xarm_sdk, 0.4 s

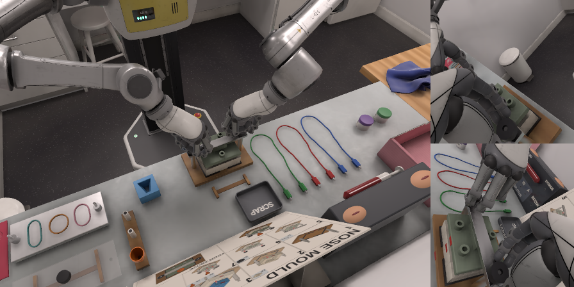R 591 -72 114, -1 -1 -100, 68 73 -1, 33, tips 15 26 134, 25 76 136, 7 75 135, -11 43 71. L 592 79 114, 1 0 -100, 31 95 0, 33, tips 14 -26 134, 26 -75 135, 7 -76 136, -11 -44 71. Base. Camera 1002 -201 716, -53 26 -81, 42 91 1
right.set_servo_cartesian([590.7, -72.3, 114.0, -179.2, 0.0, 136.8])
right.set_gripper_position(272)
right.move_thumb(14.5, 26.1, 134.1)
right.move_index(25.4, 75.5, 135.6)
right.move_middle(6.5, 75.4, 135.1)
right.move_ring(-10.8, 43.2, 71.5)
left.set_servo_cartesian([592.0, 78.8, 114.0, 179.8, 0.6, 162.2])
left.set_gripper_position(273)
left.move_thumb(14.5, -25.8, 134.2)
left.move_index(25.9, -75.2, 135.4)
left.move_middle(7.1, -75.6, 135.8)
left.move_ring(-10.7, -43.5, 71.0)
base.move(0.0, 0.0, 0.0)

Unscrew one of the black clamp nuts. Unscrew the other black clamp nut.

right.set_servo_cartesian([591.3, -71.6, 114.1, -179.7, 0.1, 88.6])
right.set_gripper_position(263)
right.move_thumb(14.5, 27.1, 134.1)
right.move_index(25.4, 73.5, 135.6)
right.move_middle(6.5, 74.6, 135.0)
right.move_ring(-10.8, 43.2, 70.7)
left.set_servo_cartesian([591.6, 78.0, 113.8, 180.0, -0.1, 114.4])
left.set_gripper_position(262)
left.move_thumb(14.5, -26.8, 134.2)
left.move_index(25.9, -74.2, 135.4)
left.move_middle(7.1, -73.6, 135.8)
left.move_ring(-10.7, -43.5, 70.4)
base.move(-0.1, -0.2, 0.0)
